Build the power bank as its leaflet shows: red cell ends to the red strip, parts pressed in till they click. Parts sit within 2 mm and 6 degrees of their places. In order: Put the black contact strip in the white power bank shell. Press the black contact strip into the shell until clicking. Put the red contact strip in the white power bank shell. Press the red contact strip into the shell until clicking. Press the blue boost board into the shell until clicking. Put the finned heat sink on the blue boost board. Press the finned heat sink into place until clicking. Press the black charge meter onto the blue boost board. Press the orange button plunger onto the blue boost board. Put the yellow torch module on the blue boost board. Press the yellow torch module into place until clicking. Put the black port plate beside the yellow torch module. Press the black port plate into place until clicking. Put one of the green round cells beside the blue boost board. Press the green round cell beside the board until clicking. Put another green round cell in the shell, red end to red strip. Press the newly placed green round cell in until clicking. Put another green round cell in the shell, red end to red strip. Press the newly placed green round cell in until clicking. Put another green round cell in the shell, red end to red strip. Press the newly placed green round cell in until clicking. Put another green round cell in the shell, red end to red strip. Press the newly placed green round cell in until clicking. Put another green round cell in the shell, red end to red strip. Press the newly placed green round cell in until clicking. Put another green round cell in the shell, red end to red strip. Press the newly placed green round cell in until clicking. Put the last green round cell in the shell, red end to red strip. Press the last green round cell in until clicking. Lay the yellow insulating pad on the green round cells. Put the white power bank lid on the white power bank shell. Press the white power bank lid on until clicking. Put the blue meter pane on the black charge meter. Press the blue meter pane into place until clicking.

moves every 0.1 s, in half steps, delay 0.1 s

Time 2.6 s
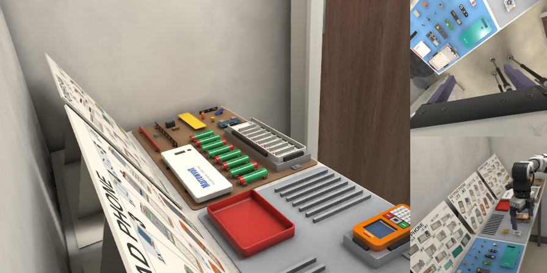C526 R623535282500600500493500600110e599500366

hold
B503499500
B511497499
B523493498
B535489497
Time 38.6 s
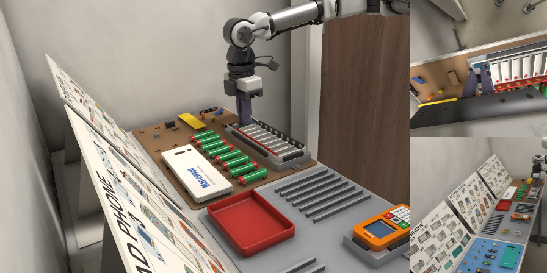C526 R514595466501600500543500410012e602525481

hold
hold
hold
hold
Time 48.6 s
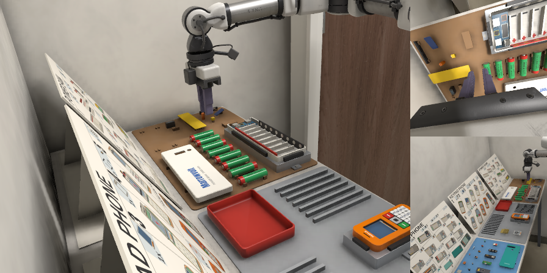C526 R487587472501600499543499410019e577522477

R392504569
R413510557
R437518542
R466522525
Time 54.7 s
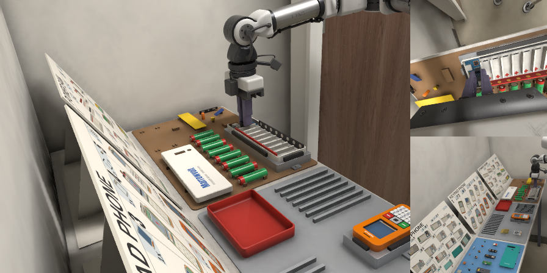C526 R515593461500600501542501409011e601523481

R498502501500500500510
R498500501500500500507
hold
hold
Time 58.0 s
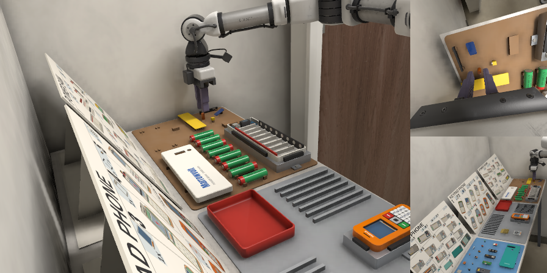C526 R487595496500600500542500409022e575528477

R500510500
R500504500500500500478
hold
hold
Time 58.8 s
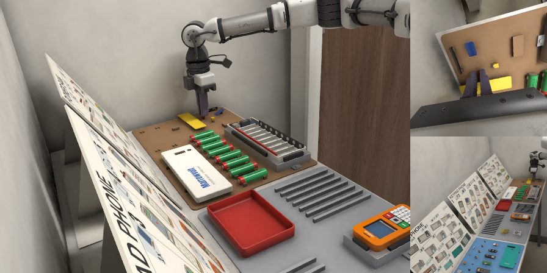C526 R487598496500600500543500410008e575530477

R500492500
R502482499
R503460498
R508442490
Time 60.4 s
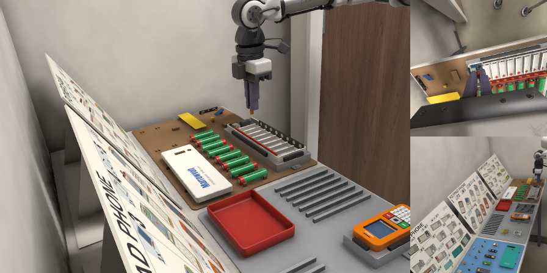C526 R520585464500600500543500410008e609519480

hold
R500502500
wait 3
R500504500
R501510502
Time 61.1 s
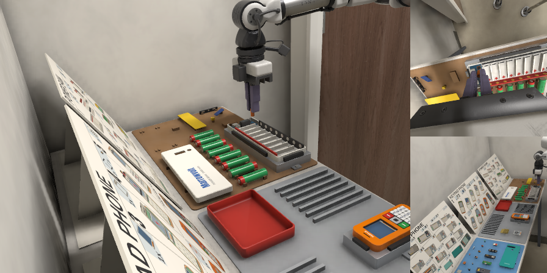C526 R520586464500600500543500410008e609520480

R501520502
R500526500500502500500
R500524500
R500516500
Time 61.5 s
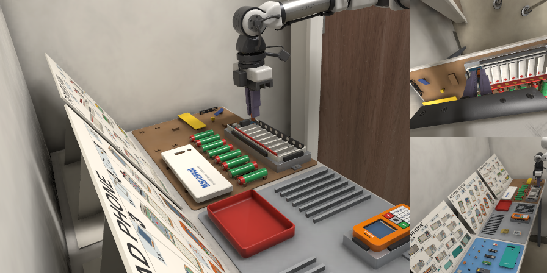C526 R520590464500600500542500409008e609521481

R500512500
R500512500
R500514500
R500516500
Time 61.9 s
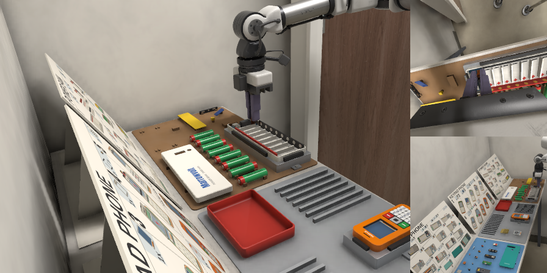C526 R520592464500600500542500409008e608522481

R500518500
hold
hold
R500508500
R500502500502500499510
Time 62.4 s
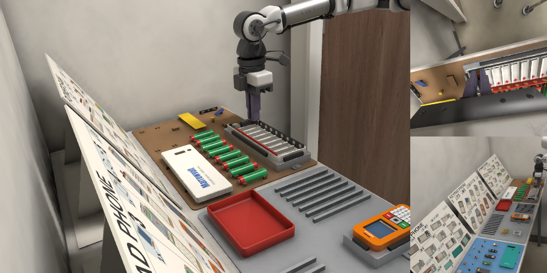C526 R520592464499600500542501409008e608523481

R500500500502500499507
R500500500500500500500
hold
hold
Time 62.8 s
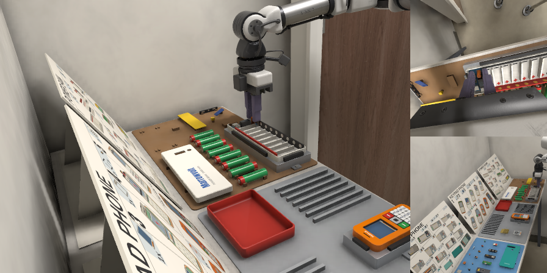C526 R520592464500600501542501409018e608522481

hold
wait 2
R501490502500498500505
R498480504500494500500
R487474513500478500500
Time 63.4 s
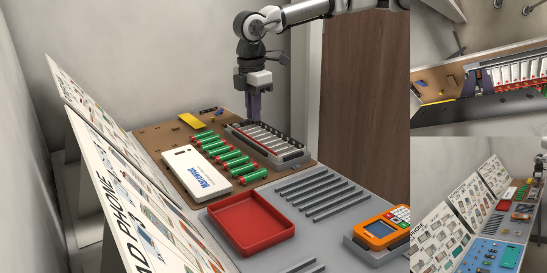C526 R520591464500600500542500409015e608522481

R472476524500456500500
R455486541500428500500
R442496555500404500500
R435500562500390500500
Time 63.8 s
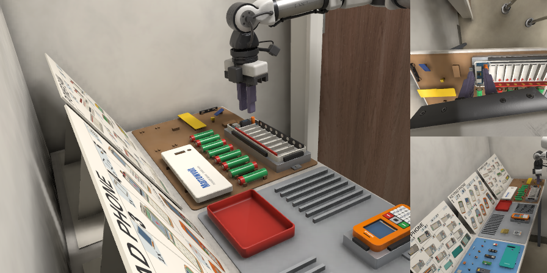C526 R515587469500600500566500425020e605521481

R431500564500384500500
R430500562501386502500
R435502559503390501500
R448510549503410501500
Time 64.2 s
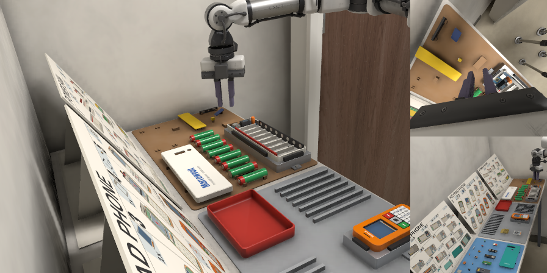C526 R502587481500600499600500493020e592524480

R461518537501434502500
R477524520501462502500
R491522508
R498512501
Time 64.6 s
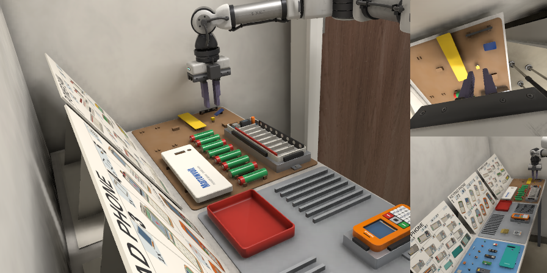C526 R494590489500600500591500540020e583526479

hold
R500500500500500500500
hold
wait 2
R500506500
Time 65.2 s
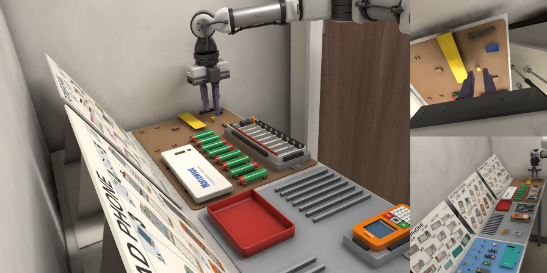C526 R493591489500600500591500542020e583527479

R500512500
R501526497
R501536497
R499534498
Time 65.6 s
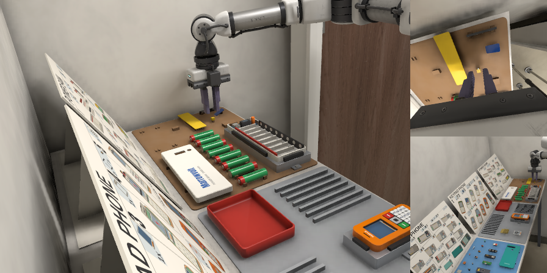C526 R494595489500600500591500542020e583528479

R500522500
R500508500
hold
hold
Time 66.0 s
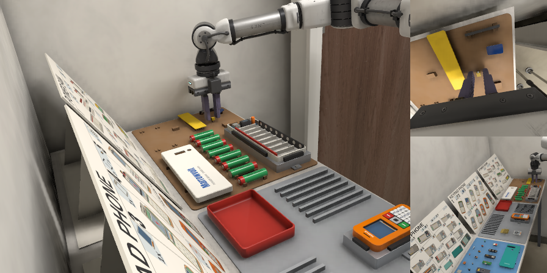C526 R493599488500600500591500542020e583531479

R500500500500498500480
hold
hold
hold
hold
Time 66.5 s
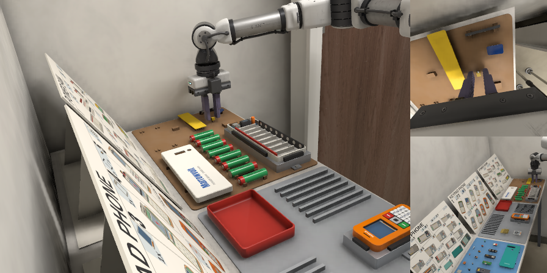C526 R493599488500600500591500543018e583531479

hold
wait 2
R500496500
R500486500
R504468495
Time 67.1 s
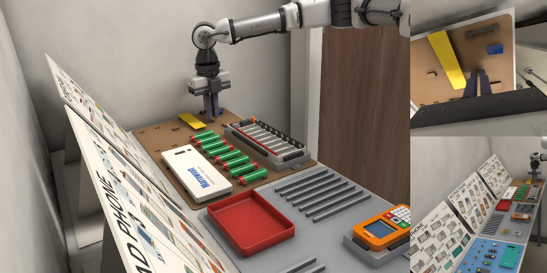C526 R493598488500600500591500542008e583531479

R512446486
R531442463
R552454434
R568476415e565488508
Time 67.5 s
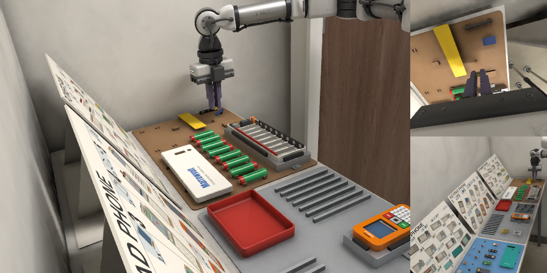C526 R497589484500600501591500542009e586526480

R574490409
R563500423
R544506448
R521510473
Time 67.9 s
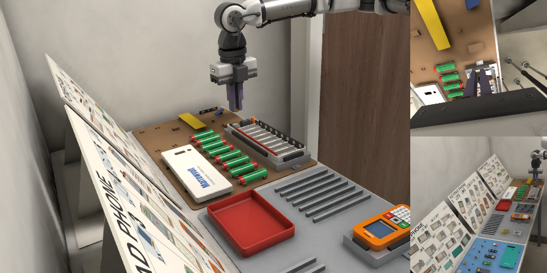C526 R510587468499600501591500543008e599523481

R508512490
R501510497
hold
hold
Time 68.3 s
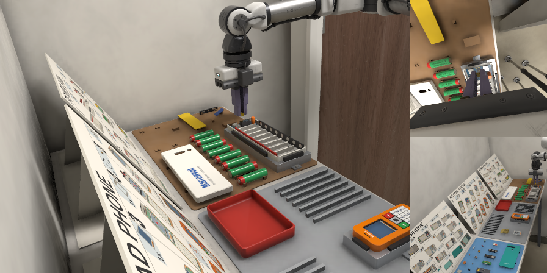C526 R512589465500600500591500542008e601524481

R500500500
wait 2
R500504500
R499508498
R501518497
R499526498
R500524500
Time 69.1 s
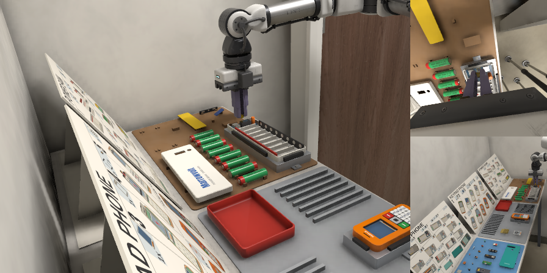C526 R512590465500600500591500542008e601525481

R500516500500500500510
R500506500500500500505
R500502500
hold
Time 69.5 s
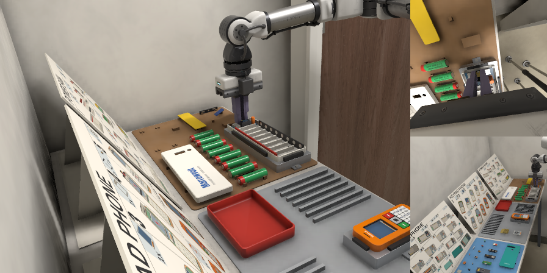C526 R512594465500600500591500542015e600527481

hold
hold
hold
R499494503
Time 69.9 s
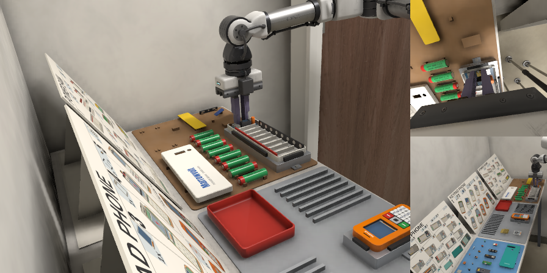C526 R512594465500600500591500542013e600527481

R499490503500500500487
R499490503
hold
hold
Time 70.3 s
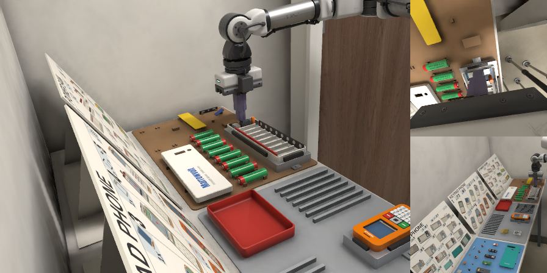C526 R512592466500600500591500542000e601526481

R500502500
R500506500
R500508500
R500512500
R500516500
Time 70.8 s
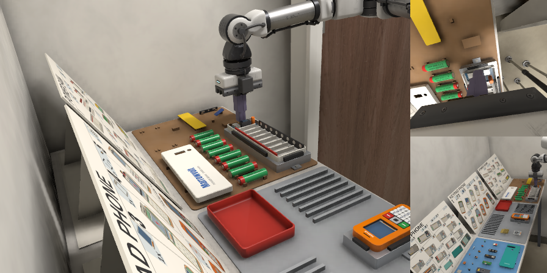C526 R512593466500600500591500542000e601526481

R500524500
R500530500
R499530498
hold
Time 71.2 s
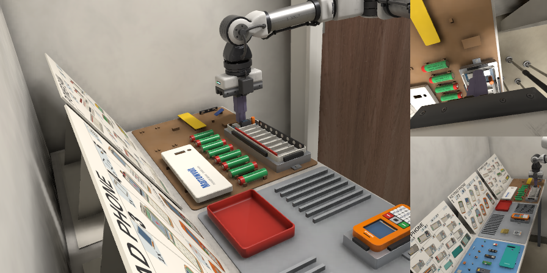C526 R512594466499600500591500542000e600527481

hold
R500522500
R500512500500500500540
R498490501500500500540
R496466505500500500540
